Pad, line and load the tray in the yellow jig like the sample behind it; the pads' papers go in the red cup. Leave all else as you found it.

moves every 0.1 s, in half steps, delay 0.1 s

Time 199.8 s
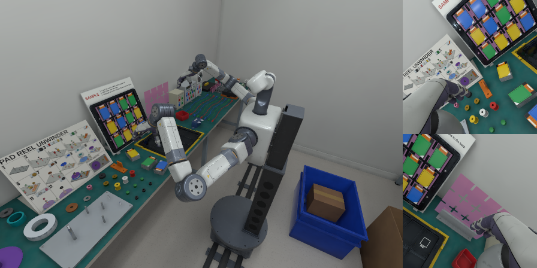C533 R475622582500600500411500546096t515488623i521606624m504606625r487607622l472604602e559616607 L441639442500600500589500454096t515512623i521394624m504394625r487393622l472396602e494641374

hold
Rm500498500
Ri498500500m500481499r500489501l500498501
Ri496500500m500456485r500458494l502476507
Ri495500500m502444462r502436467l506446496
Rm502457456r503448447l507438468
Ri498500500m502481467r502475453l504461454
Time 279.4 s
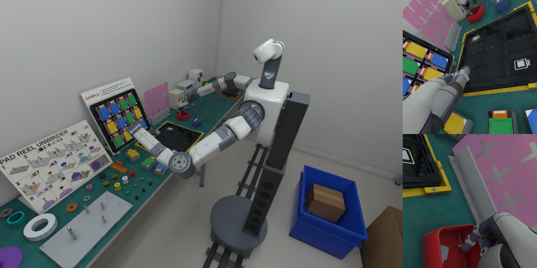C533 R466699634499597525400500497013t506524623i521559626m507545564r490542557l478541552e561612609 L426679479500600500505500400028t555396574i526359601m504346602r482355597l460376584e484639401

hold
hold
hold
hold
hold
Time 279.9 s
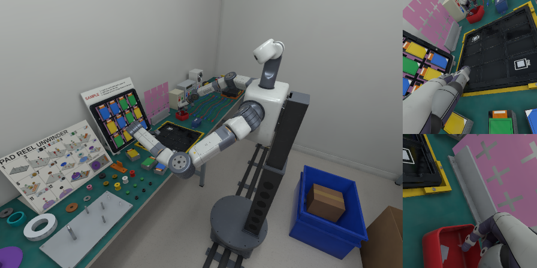C533 R466699634499597525400500497013t506524623i521559626m507545564r490542557l478541552e561612609 L426679479500600500505500400028t555396574i526359601m504346602r482355597l460376584e484639401

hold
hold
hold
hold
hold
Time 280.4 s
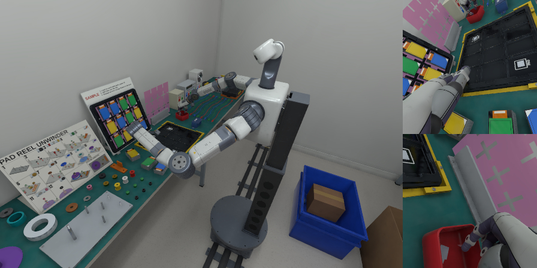C533 R466699634499597525400500497013t506524623i521559626m507545564r490542557l478541552e561612609 L426679479500600500505500400028t555396574i526359600m504346602r482355597l460376584e484639401

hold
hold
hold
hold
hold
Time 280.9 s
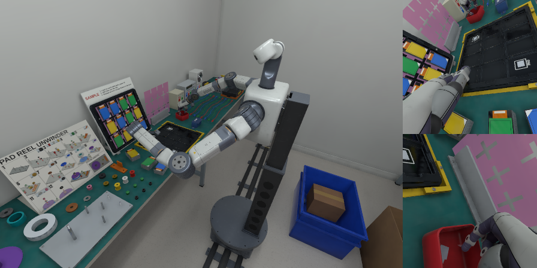C533 R466699634499597525400500497013t506524623i521559626m507545564r490542557l478541552e561612609 L426679479500600500505500400028t555396574i526359600m504346602r482355597l460376584e484639401

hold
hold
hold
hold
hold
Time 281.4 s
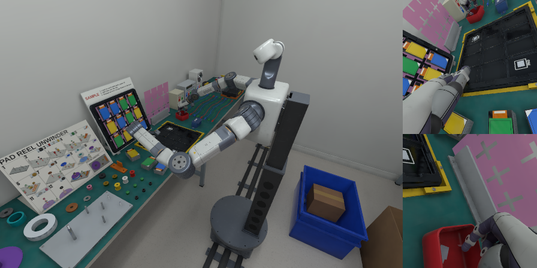C533 R466699634499597525400500497013t506524623i521559626m507545564r490542557l478541552e561612609 L426679479500600500505500400028t555396574i526359600m504346602r482355597l460376584e484639401

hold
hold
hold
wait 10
R499506502
R497512500
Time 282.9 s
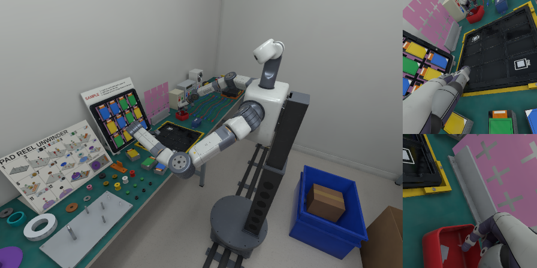C533 R466699634499597525400500497013t506524623i521559626m507545564r490542557l478541552e561612609 L426679479500600500505500400028t555396574i526359600m504346602r482355597l460376584e484639401

R497518500
R498520499
R498520499
R498518499
R497518500
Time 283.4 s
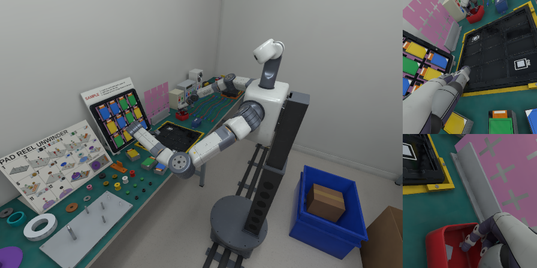C533 R466703634499597525400500497013t506524623i521559626m507545564r490542557l478541552e559616608 L426679479500600500505500400028t555396574i526359600m504346602r482355597l460376584e484639401

R499516502
R497510500
hold
R500502500
Li500500499
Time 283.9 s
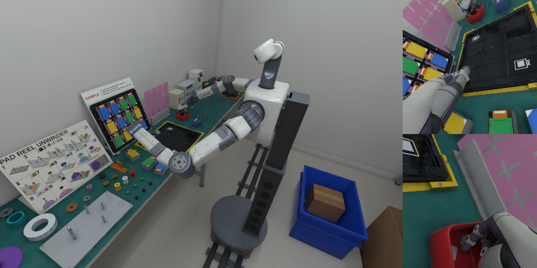C533 R465706634499597525400500497013t506524623i521559626m507545564r490542557l478541552e559618607 L426679479500600500505500400028t555396574i526359600m504346602r482355597l460376584e484639401

hold
hold
Li501496495
hold
Ri499505500
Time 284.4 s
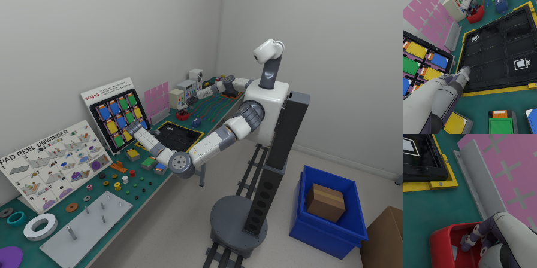C533 R466706634499597525400500497013t506524623i521559626m507545564r490542557l478541552e559618607 L426679479500600500505500400027t555396574i526361602m504346602r482355597l460376584e484639401

hold
Ri499505500
Ri500505499
Ri500506499
Ri500507500
